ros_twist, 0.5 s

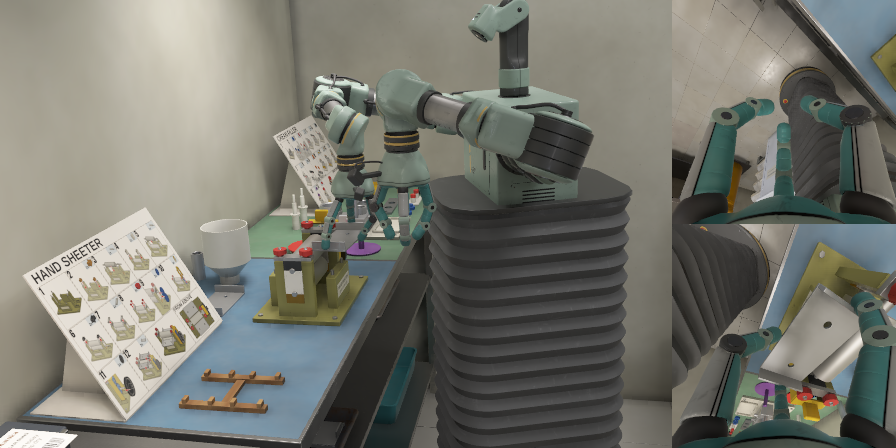R 389 18 168, 0 -1 -100, 89 -46 0, 107, tips 0 -12 147, 75 40 145, -78 38 144. L 338 364 268, 0 -1 -100, 75 -66 1, 33, tips 0 30 147, 18 -11 147, -18 -11 147. Base. Camera 554 1631 669, -7 -96 -28, -99 10 -7

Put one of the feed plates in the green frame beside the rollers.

right_twist: {linear: {x: -0.002, y: 0.003, z: -0.079}, angular: {x: 0.01, y: 0.01, z: 0.11}}
right_gripper: {position: 0.092}
right_thumb: {thumb_x: 0.000, thumb_y: 0.000, thumb_z: 0.000}
right_index: {index_x: 0.000, index_y: 0.000, index_z: 0.000}
right_middle: {middle_x: 0.000, middle_y: 0.000, middle_z: 0.000}
left_twist: {linear: {x: 0.000, y: 0.000, z: 0.000}, angular: {x: 0.00, y: 0.00, z: 0.00}}
left_gripper: {position: 0.032}
left_thumb: {thumb_x: 0.000, thumb_y: 0.000, thumb_z: 0.000}
left_index: {index_x: 0.000, index_y: 0.000, index_z: 0.000}
left_middle: {middle_x: 0.000, middle_y: 0.000, middle_z: 0.000}
cmd_vel: {linear: {x: 0.000, y: 0.000}, angular: {z: 0.000}}
